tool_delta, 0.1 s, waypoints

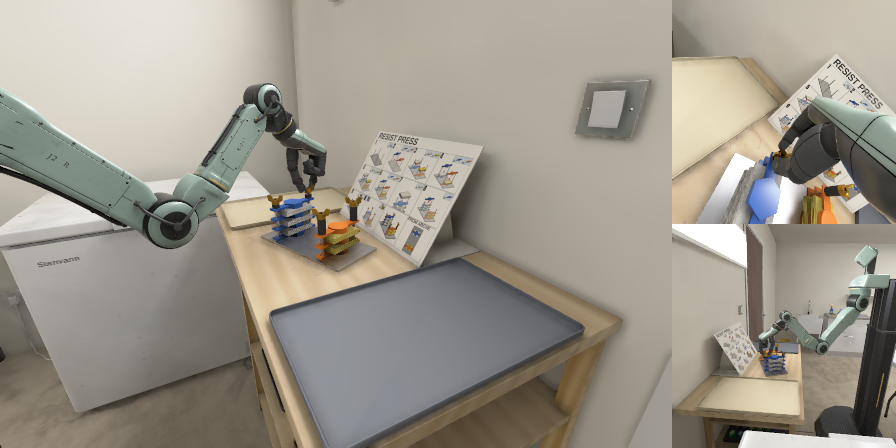R -89 233 889, 0 100 0, 75 0 66, 7, tips 19 38 148, 21 74 151, 8 53 80, -14 50 71. Base. Camera 373, -1 37 93, 100 2 0

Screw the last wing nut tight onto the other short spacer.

R508506498500501502499t500500500i500499500m500500499r500500501 B500500500
